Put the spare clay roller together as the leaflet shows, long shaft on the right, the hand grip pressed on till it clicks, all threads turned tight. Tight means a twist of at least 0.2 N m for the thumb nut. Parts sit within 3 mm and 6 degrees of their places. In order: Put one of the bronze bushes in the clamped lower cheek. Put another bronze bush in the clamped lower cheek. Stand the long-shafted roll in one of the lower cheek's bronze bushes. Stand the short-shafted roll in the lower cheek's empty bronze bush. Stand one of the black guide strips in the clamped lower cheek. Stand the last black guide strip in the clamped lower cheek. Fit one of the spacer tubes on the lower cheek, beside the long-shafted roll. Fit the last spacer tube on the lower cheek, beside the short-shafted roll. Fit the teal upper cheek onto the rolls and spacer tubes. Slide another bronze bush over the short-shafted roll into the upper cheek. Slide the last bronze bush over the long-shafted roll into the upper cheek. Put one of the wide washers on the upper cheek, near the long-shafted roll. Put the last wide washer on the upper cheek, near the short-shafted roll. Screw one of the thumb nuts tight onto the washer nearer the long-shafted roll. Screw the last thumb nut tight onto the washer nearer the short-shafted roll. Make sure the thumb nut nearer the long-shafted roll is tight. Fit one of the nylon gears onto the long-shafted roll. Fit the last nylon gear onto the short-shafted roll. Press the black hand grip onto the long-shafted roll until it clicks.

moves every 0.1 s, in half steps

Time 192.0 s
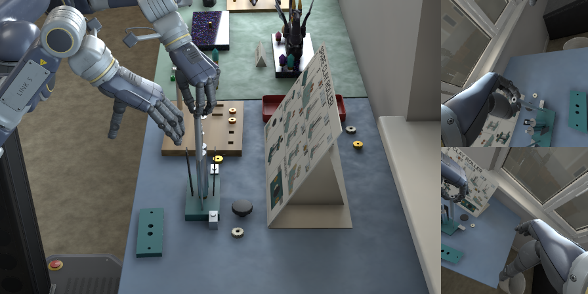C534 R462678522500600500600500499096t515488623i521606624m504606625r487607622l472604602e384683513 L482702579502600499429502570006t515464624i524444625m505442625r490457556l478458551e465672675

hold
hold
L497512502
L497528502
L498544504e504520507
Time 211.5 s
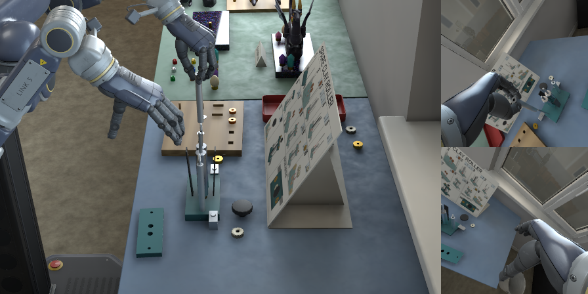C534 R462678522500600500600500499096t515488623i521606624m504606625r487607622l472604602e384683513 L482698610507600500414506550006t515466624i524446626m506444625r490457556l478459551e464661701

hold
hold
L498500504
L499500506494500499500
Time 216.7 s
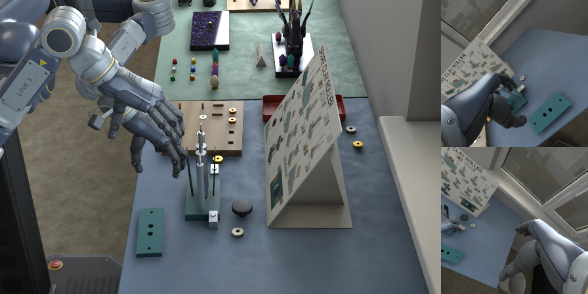C534 R462678522500600500600500499096t515488623i521606624m504606625r487607622l472604602e384683513 L459735569503600500401503515068t515495624i524412625m506412625r490460566l479460559e453679649

L470592474499474503500
L477594481499478503500e458552455
L485588491501484502500e465544470
L491576496500488500500e472540482
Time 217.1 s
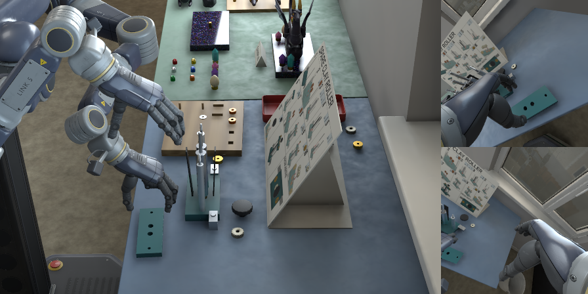C534 R462678522500600500600500499096t515488623i521606624m504606625r487607622l472604602e384682513 L453756565501600502400501498068t515495624i524412625m506412625r490460566l479460559e444690639

L496556500e483532492
L497534502e491520496
L498514501e496508500
L498502501
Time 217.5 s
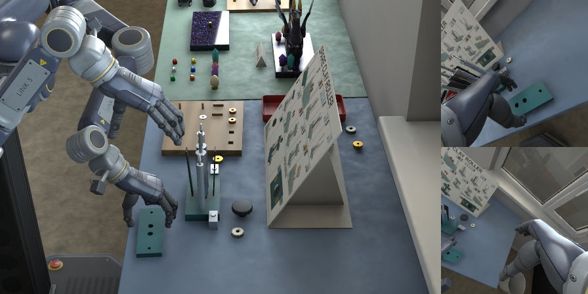C534 R462678522500600500600500499096t515488623i521606624m504606625r487607622l472604602e384682513 L453765564501600501400501495068t515495624i524412625m506412625r490460566l479460559e442695638

hold
hold
hold
L498506504
L496514505
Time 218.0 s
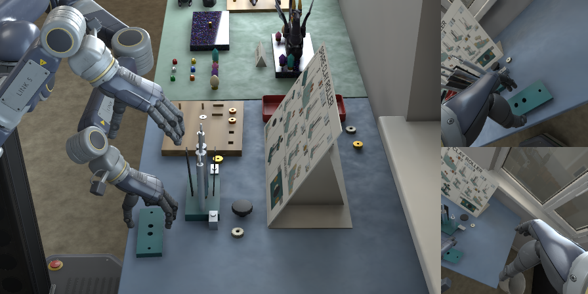C534 R462678522500600500600500499096t515488623i521606624m504606625r487607622l472604602e384682513 L453766565501600501400501495068t515495624i524412625m506412625r490460566l479460559e442696638

L496518505
L496520505t500493500i500504500m500504500
L498518504i500505500m500505500
L498512501t500493500i500505500m500505500
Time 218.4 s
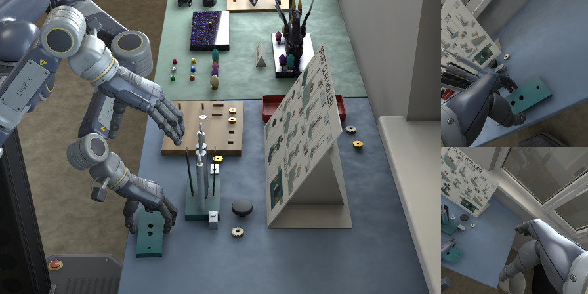C534 R462678522500600500600500499096t515488623i521606624m504606625r487607622l472604602e384682513 L453770565501600501400501495058t516489624i524416625m506416625r490460566l479460559e441698638

L498506501t500495500i500505500m500505500
Lt499495500i500505500m500505500
Lt499501500i499500500m500501500
Lt501485499i499507500m500506499r500500499l500500499
Lt502469494i498515498m500514497r500500497l500500497
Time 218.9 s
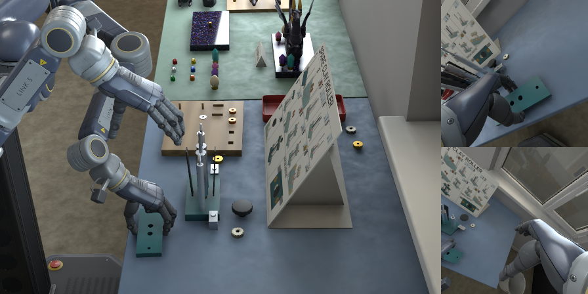C534 R462678522500600500600500499096t515488623i521606624m504606625r487607622l472604602e384682513 L453771565501600501400501495052t515486624i524419626m506419625r490460565l479460559e441699638

Lt504457487i498521496m500520494
L499498503t504459487i498521496r500500497
L499490503t504458486i498524495m499522494r500500497l501499498
L499478503l501499498
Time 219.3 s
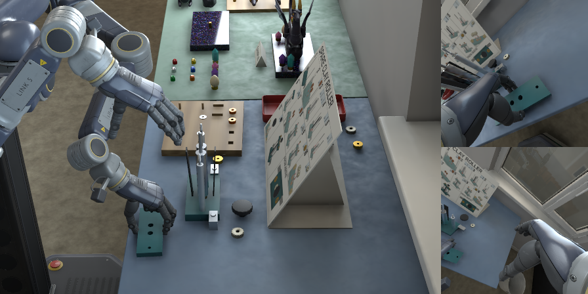C534 R462678522500600500600500499096t515488623i521606624m504606625r487607622l472604602e384682513 L453770565501600501400501495050t515484624i523420625m506420625r490460561l479460555e441699638

L498462501r500500497l500499498
L499448503e509468499
L505424504500502500500r500499497l500500498
L513406506
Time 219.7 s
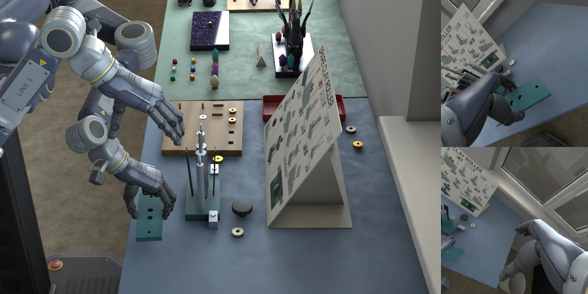C534 R462678522500600500600500499096t515488623i521606624m504606625r487607622l472604602e384683513 L454757565501600501400501496050t515484625i523420625m506420625r490459558l479459553e444692639

L520398509i499523495l500499498
L524400513r499499499e520448518
L530404519500502500500e520444521
L535408526
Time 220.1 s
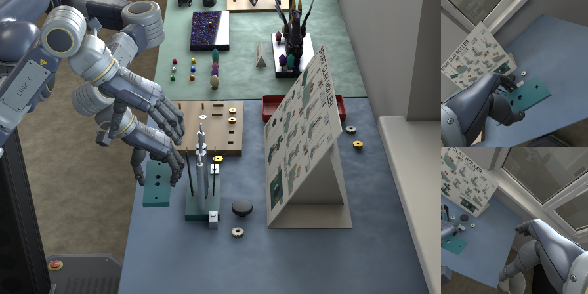C534 R462678522500600500600500499096t515488623i521606624m504606625r487607622l472604602e384682513 L460735568501600501400501497050t515484625i524420625m506420625r490458557l478458552e449681643

L541412536500502500500r500499499l500500499
L544416546
L544428557500502500500e532462556
L544442567e531464563
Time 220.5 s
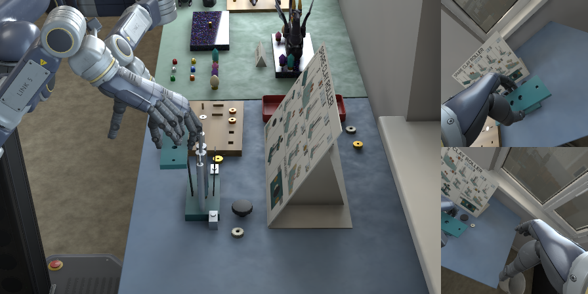C534 R462678522500600500600500499096t515488623i521606624m504606625r487607622l472604602e384682513 L470719579501600501400501498050t515484625i524420625m506420625r490457556l478458551e456672654

L548460574500502500500e533476573
L550478577e531486577
L543494563
L531506542
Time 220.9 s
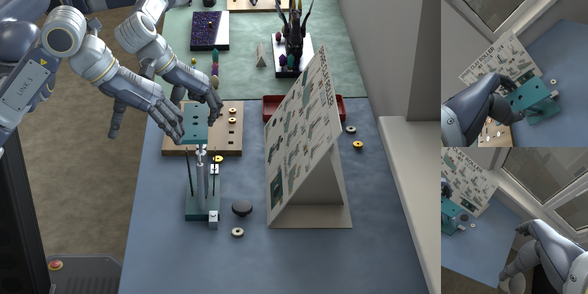C534 R462678522500600500600500499096t515488623i521606624m504606625r487607622l472604602e384683513 L481716593500600501400500499050t515484625i524420625m506420625r490457556l478458551e462669670

L515514521
L504516507
hold
L497500502
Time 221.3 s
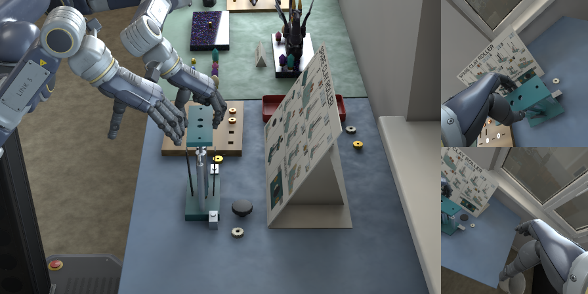C534 R462678522500600500600500499096t515488623i521606624m504606625r487607622l472604602e384683513 L482718594500600501400500499050t515484625i524420625m506420625r490457556l478458551e464670673

hold
hold
hold
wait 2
L497498502500502500500
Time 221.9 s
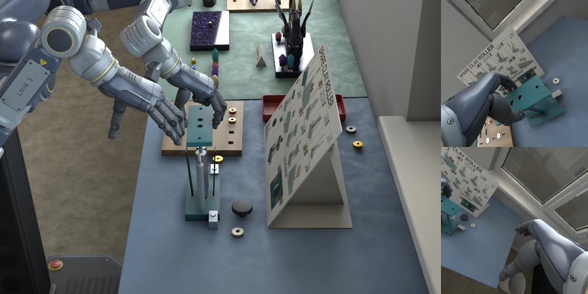C534 R462678522500600500600500499096t515488623i521606624m504606625r487607622l472604602e384683513 L482719595500600501400500499050t515484625i524420625m506420625r490457556l478458551e464671673

L497502502502502499500
L497504502
L497504502
L497504502
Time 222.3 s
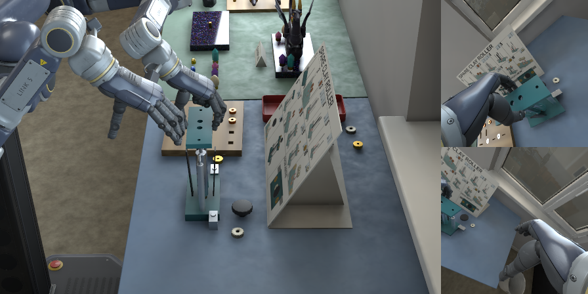C534 R462678522500600500600500499096t515488623i521606624m504606625r487607622l472604602e384683513 L482720595501600502400501500050t515484625i524420625m506420625r490457556l478458551e464671672

L497506502
L498506504
L498508504
L499508503
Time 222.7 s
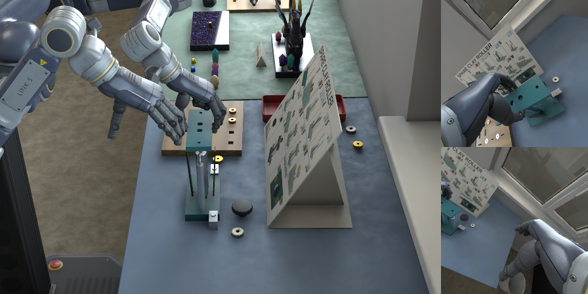C534 R462678522500600500600500499096t515488623i521606624m504606625r487607622l472604602e384683513 L482722595501600502400501500050t515484625i524420625m506420625r490457556l478458551e464672672

L498508501
L498506501500500500500
L497506502
L497506502
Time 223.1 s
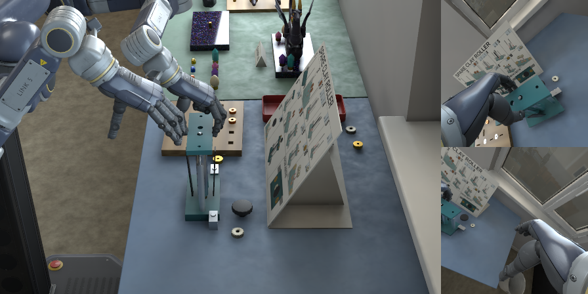C534 R462678522500600500600500499096t515488623i521606624m504606625r487607622l472604602e384683513 L482724595501600502400501500050t515484625i524420625m506420625r490457556l478458551e464674672

L497504502
hold
L498498504
hold
hold
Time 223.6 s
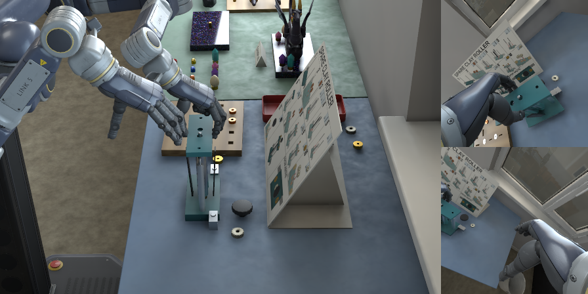C534 R462678522500600500600500499096t515488623i521606624m504606625r487607622l472604602e384683513 L482725595501600502400501500050t515484625i524420625m506420625r490457556l478458551e464674672

L498498501
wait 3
L497500502498500501500
L497502502
L498506501
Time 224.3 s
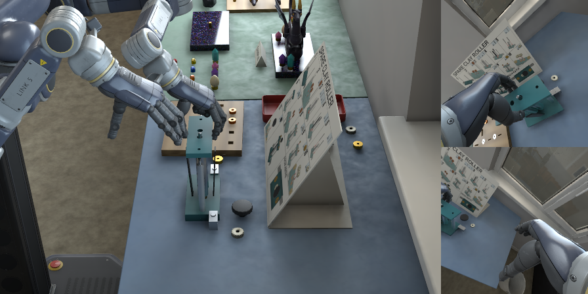C534 R462678522500600500600500499096t515488623i521606624m504606625r487607622l472604602e384683513 L482726594500600501400500500050t515484625i524420625m506420625r490457556l478458551e464675672

L499506503
L497508502
L497508502500500500500
L498506501e499496498
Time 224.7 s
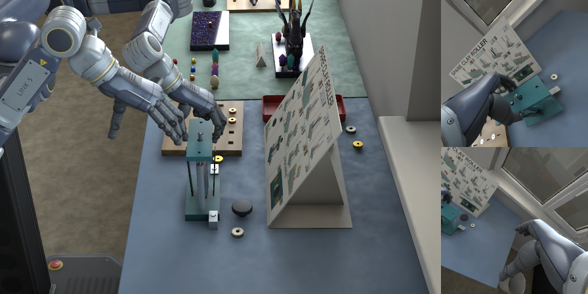C534 R462678522500600500600500499096t515488623i521606624m504606625r487607622l472604602e384683513 L482728595500600501400500500050t515484625i524420625m506420625r490457556l478458551e464676672

L498506501
L497506502
L497508502
L498508501
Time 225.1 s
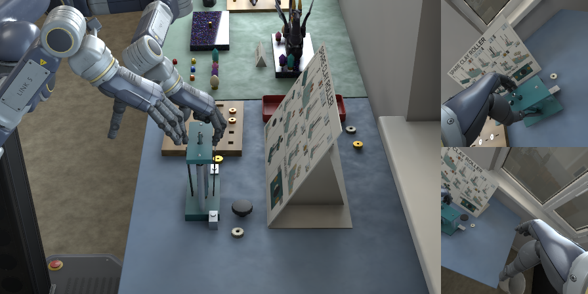C534 R462678522500600500600500499096t515488623i521606624m504606625r487607622l472604602e384683513 L482730595500600501400500500050t515485625i524420625m506420625r490457556l478458551e464676672

L498508501
L497506502
L498496501
hold
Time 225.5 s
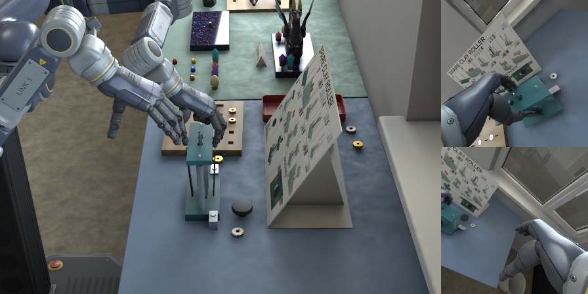C534 R462678522500600500600500499096t515488623i521606624m504606625r487607622l472604602e384683513 L482731595500600501400500500050t515485625i524420625m506420625r490457556l478458551e464677672

L498498501
hold
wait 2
L498498504500498500500
L498498504500496500500
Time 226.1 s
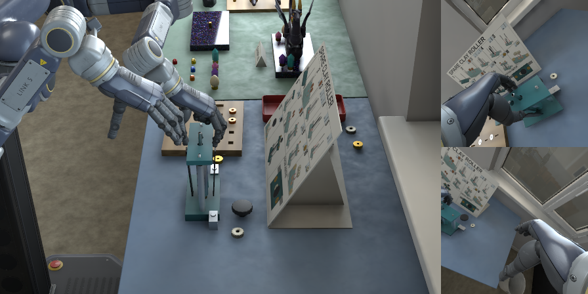C534 R462678522500600500600500499096t515488623i521606624m504606625r487607622l472604602e384683513 L482731595500600501400500499050t515485625i524420625m506420625r490457556l478458551e464677672

L498498504500496500500
L498496504500496500500
L498498504
hold
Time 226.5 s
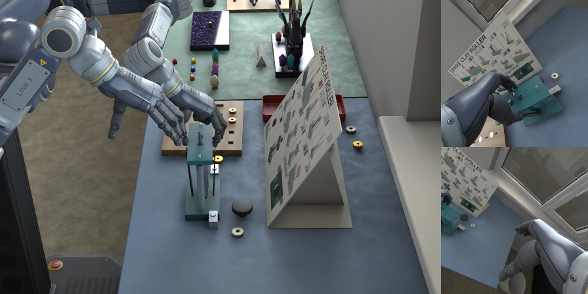C534 R462678522500600500600500499096t515488623i521606624m504606625r487607622l472604602e384683513 L482731595499600502400500497050t515485625i524420625m506420625r490457556l478458551e464677672

L498498501500502500500
L498498501500504500500t505457485
hold
L497498502
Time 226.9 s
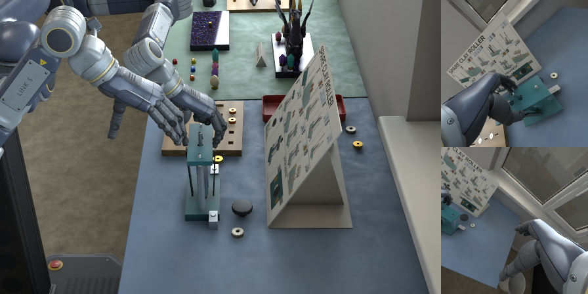C534 R462678522500600500600500499096t515488623i521606624m504606625r487607622l472604602e384683513 L482731595499600502400499499050t515485625i524420625m506420625r490457556l478458551e464677672

hold
L498498501
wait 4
L498496504499502498500
hold
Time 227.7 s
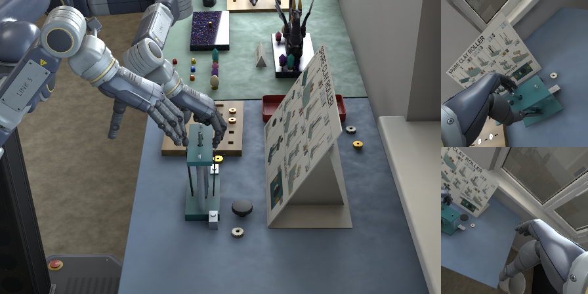C534 R462678522500600500600500499096t515488623i521606624m504606625r487607622l472604602e384683513 L482731595500600502400500499050t515485625i524420625m506420625r490457556l478458551e465677672

hold
hold
L499498503
L499500503
L497502502501500502500
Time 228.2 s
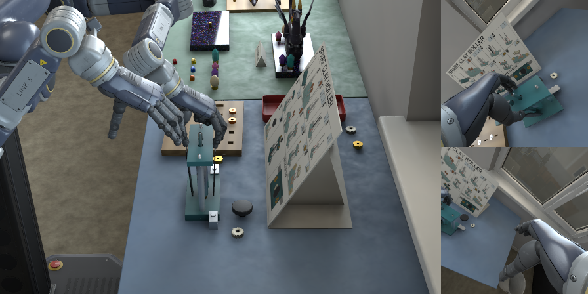C534 R462678522500600500600500499096t515488623i521606624m504606625r487607622l472604602e384683513 L482732595500600502400500500050t515485625i524420625m506420625r490457556l478458551e465677673

L497502502
L498502501
hold
hold
hold
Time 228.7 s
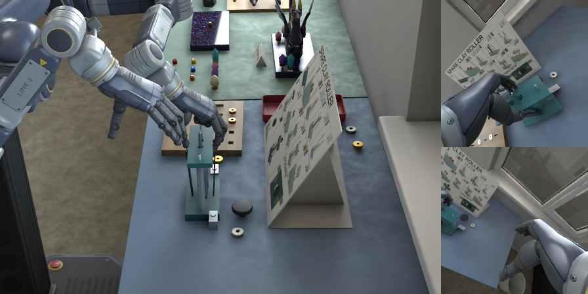C534 R462678522500600500600500499096t515488623i521606624m504606625r487607622l472604602e384683513 L482733595499600502400499500050t515485625i524420625m506420625r490457556l478458551e465678672

L498502504t502477496i499512499m499511498
L498504504t500501500i500501500m500501500
Lt500501500i500499500m500499500
Lt500502500i500497500m500497500
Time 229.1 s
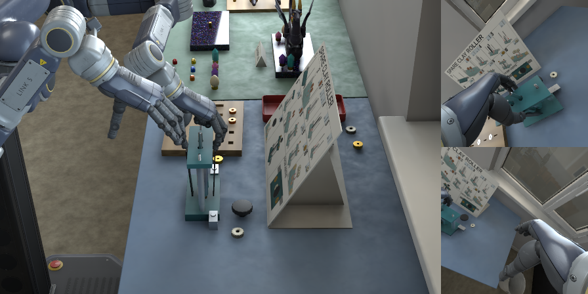C534 R462678522500600500600500499096t515488623i521606624m504606625r487607622l472604602e384683513 L482733595499600502400499500054t515488625i524419625m506419625r490457556l478458551e465678672

Lt500502500i500496500m500496500
Lt500509499i500492500m500492500r500501502l500501501
Lt500507499i500495500m500495500r500503503l501503503
Lt500503500i500499500m500499500r500502506l500501504
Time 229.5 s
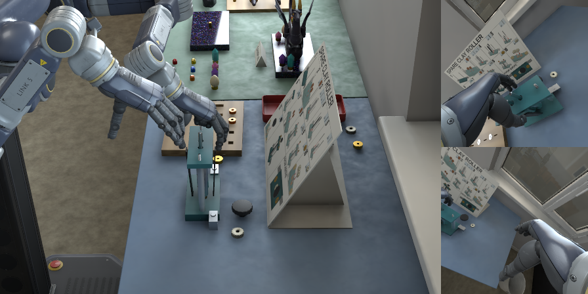C534 R462678522500600500600500499096t515488623i521606624m504606625r487607622l472604602e384683513 L482733595499600502400499500068t515495624i524412626m506412625r490460558l478460553e465678672

Lt500499500i500502500m500502500r500501504l501501503
L498490501t500498500r500500503l501500505
L498480501r500500502
L497470502t500499500r500500502l500500504
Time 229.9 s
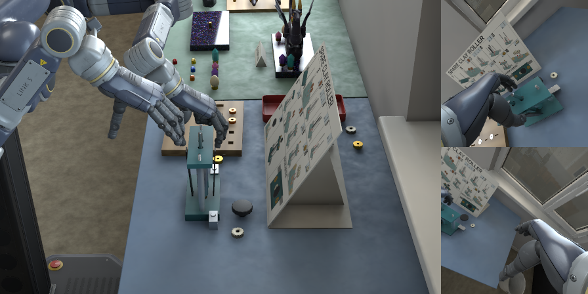C534 R462678522500600500600500499096t515488623i521606624m504606625r487607622l472604602e384683513 L482731595499600502400499500064t515493624i524414626m506414625r490460563l479461558e465678672

L498464504r500500502l500500502
L499468503r500500502e497478499
L498478501r500500502
hold
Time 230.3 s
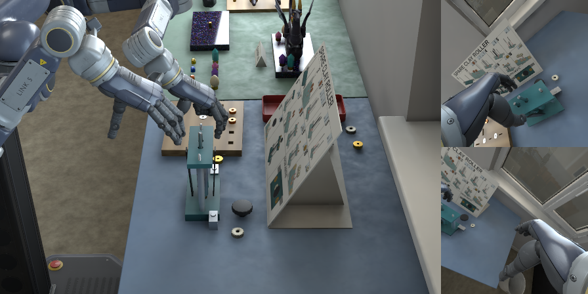C534 R462678522500600500600500499096t515488623i521606624m504606625r487607622l472604602e384683513 L482725595499600502400499500064t515493624i524414626m506414625r490460565l479461560e464674672

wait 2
Li499499500m500501500
Lt499504501i497494501m499513496
Lt500511500i495487500m499533479
Lt500516499i494484498m500538461
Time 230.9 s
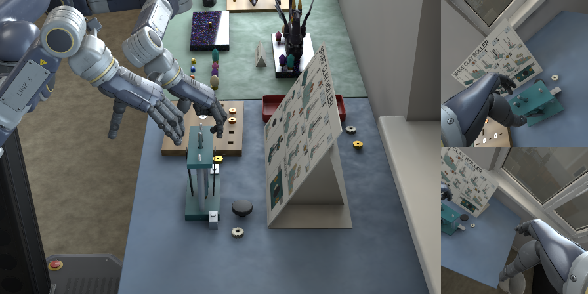C534 R462678522500600500600500499096t515488623i521606624m504606625r487607622l472604602e384683513 L482725595499600502400499500064t515497625i521406626m505431618r490460566l479461560e464674672

Lt500515498i494488497m501526460
hold
hold
Lm500500494
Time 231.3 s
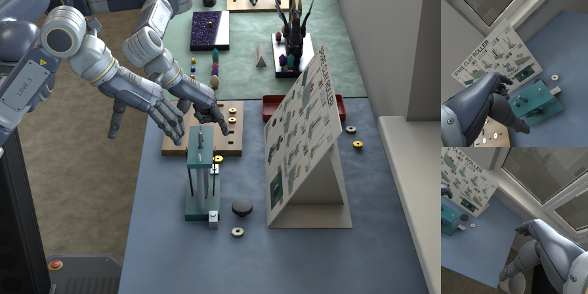C534 R462678522500600500600500499096t515488623i521606624m504606625r487607622l472604602e384683513 L482725595499600502400499500072t515512623i515395623m506457579r490460566l479461560e464674672

hold
hold
hold
hold
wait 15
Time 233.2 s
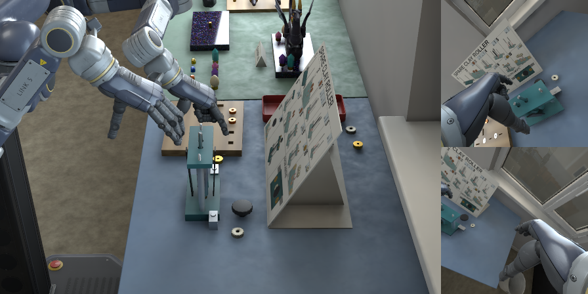C534 R462678522500600500600500499096t515488623i521606624m504606625r487607622l472604602e384683513 L482725595499600502400499500072t515512623i515395623m506456575r490460566l479461560e464674672

L499500517t500489502i500513502
L499504536t500484501i499519497
L503514562t500485498i500517494
L506522583t500489493i501514484e513508574
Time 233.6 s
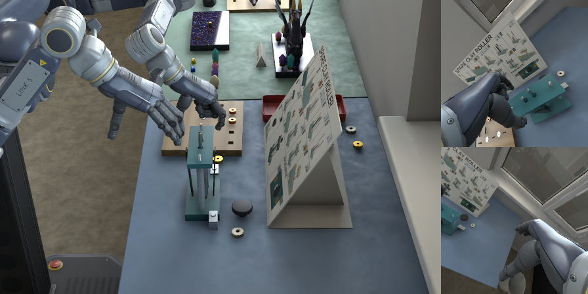C534 R462678522500600500600500499096t515488623i521606624m504606625r487607622l472604602e384683513 L483727604499600502400499500045t515496623i515415619m506456575r490460566l479461560e466675680

L514526595t501489486i502511487e509508588
L517528597500504500500t501490485i501510491e504512598
L522532597496510500500t501489489i501509497e495514614
L529534597492516502500t501489495i501506499
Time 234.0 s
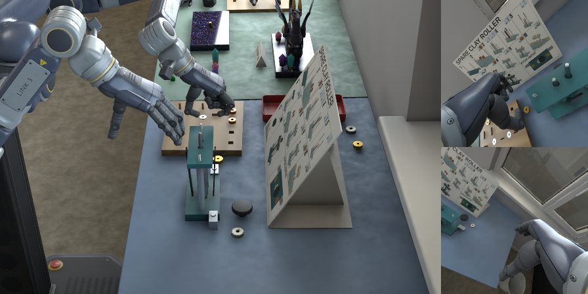C534 R462678522500600500600500499096t515488623i521606624m504606625r487607622l472604602e384683513 L488734625499600500400499505024t516482607i517429607m506456575r490460566l479461560e467677702

L534534597489520502500t499499499i500502499m500500499
L534532594488524503500t500492498i501509497m500500497r500499498l500500498e455532633
L534534594486526504500t500499500i500501501m500500499r500500501l501500500e442528623
L537536595485526502500t501498500m500500501r500500501e431532610
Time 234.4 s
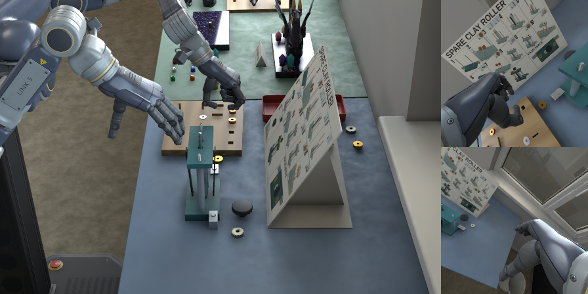C534 R462678522500600500600500499096t515488623i521606624m504606625r487607622l472604602e384683513 L496742645496599491403498523016t516476606i517434607m506457573r490460566l479461559e457683731

L534538594485526502500t501500501l500500501e423536601
L530538594485526502500e424532582
L516544596488524503500t500499500
L506552590489522502500
